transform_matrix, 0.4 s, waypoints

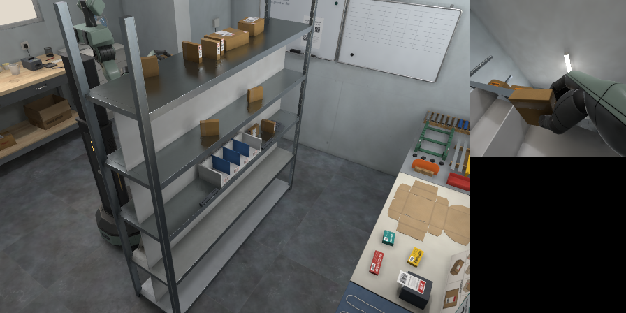R 187 -467 700, 74 -61 -29, 16 -26 95, 26, tips 19 33 148, 31 78 150, 8 78 150, -14 51 67. Base. Camera -1267 -1926 1440, 68 45 -58, 56 -83 1
matrix: 0.655 0.163 0.738 0.187 0.751 -0.258 -0.608 -0.467 0.091 0.952 -0.291 0.700; gripper: 0.026; thumb: 0.019 0.033 0.148; index: 0.031 0.078 0.150; middle: 0.008 0.078 0.150; ring: -0.014 0.051 0.067
base: 0.000 0.000 0.000

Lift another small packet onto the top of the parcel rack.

matrix: 0.584 0.331 0.741 0.144 0.781 0.021 -0.625 -0.485 -0.222 0.943 -0.246 0.839; gripper: 0.011; thumb: 0.021 0.051 0.144; index: 0.030 0.069 0.148; middle: 0.008 0.070 0.147
